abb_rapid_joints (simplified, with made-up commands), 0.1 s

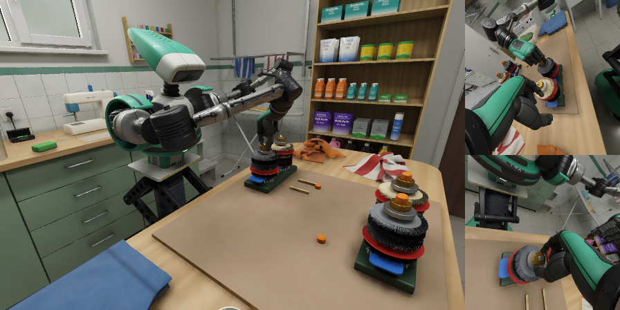R joints 105 21 -79 73 128 -98 -78, 466 2 169, 1 1 -100, -75 67 0, 18, tips 14 25 124, 15 72 125, 6 43 72, -10 40 64, -21 39 58. L joints 128 72 -94 107 128 -79 -35, 432 221 228, 0 0 -100, -26 96 0, 28, tips 15 -17 124, 15 -76 125, 6 -44 74, -10 -41 66, -22 -39 60. Torso joints 216. Base. Camera 734 -709 413, -46 82 -35, 88 48 -3
T_ROB_R: MoveAbsJ [104.7,20.6,-79.0,73.0,128.5,-97.6,-78.1], v10, fine, tool0;
T_ROB_R: g_MoveTo 17.7;
T_ROB_R: Set_thumb [14.3,24.7,124.4];
T_ROB_R: Set_index [15.1,71.9,124.9];
T_ROB_R: Set_middle [6.5,43.0,71.6];
T_ROB_R: Set_ring [-10.3,40.2,63.5];
T_ROB_R: Set_little [-21.1,39.2,57.7];
T_ROB_L: MoveAbsJ [127.7,72.2,-93.8,107.5,127.6,-79.3,-35.2], v10, fine, tool0;
T_ROB_L: g_MoveTo 28.0;
T_ROB_L: Set_thumb [15.3,-17.1,124.4];
T_ROB_L: Set_index [15.0,-76.3,125.5];
T_ROB_L: Set_middle [6.1,-43.8,73.7];
T_ROB_L: Set_ring [-9.9,-40.5,65.9];
T_ROB_L: Set_little [-21.5,-39.3,59.7];
Set_torso [216.3];
Set_base [0.0,0.0,0.0];

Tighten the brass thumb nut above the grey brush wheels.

T_ROB_R: MoveAbsJ [104.7,20.3,-79.2,72.8,128.3,-97.9,-78.2], v20, fine, tool0;
T_ROB_R: g_MoveTo 16.4;
T_ROB_R: Set_thumb [15.3,25.7,124.4];
T_ROB_R: Set_index [15.4,71.6,124.9];
T_ROB_R: Set_middle [6.4,43.4,74.4];
T_ROB_R: Set_ring [-10.4,40.3,65.8];
T_ROB_R: Set_little [-20.8,39.4,59.8];
T_ROB_L: MoveAbsJ [127.6,72.2,-93.9,107.5,127.7,-79.3,-35.2], v10, fine, tool0;
T_ROB_L: g_MoveTo 28.1;
T_ROB_L: Set_thumb [15.1,-16.9,124.4];
T_ROB_L: Set_index [15.3,-76.2,125.5];
T_ROB_L: Set_middle [5.8,-44.0,73.5];
T_ROB_L: Set_ring [-10.0,-40.6,66.1];
T_ROB_L: Set_little [-21.3,-39.4,59.6];
Set_base [-0.1,0.0,0.0];
